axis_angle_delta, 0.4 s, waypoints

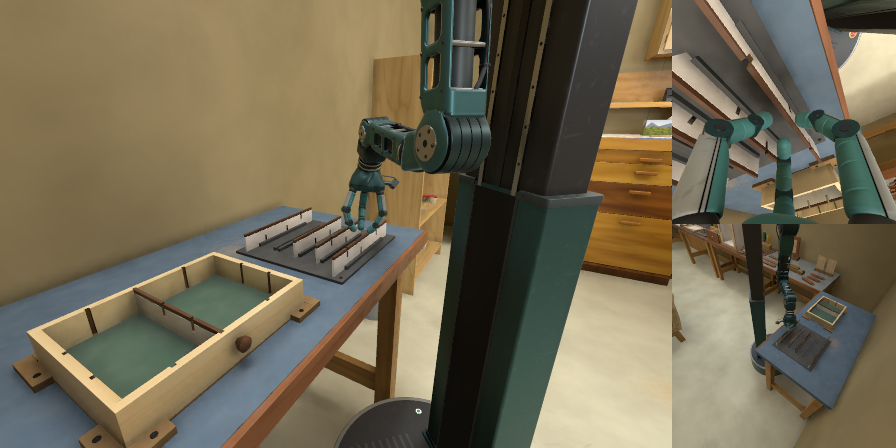R 116 -241 903, 15 15 -98, 24 95 18, 32, tips 0 -24 152, 21 12 152, -21 12 152. Base. Camera 357 485 1174, -22 -92 -33, -97 23 -1

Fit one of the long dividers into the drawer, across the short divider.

position: -0.1 0.0 -2.4; gripper: 3.2; thumb: 0.0 0.1 0.0; index: -0.1 -0.1 0.0; middle: 0.1 0.0 0.0
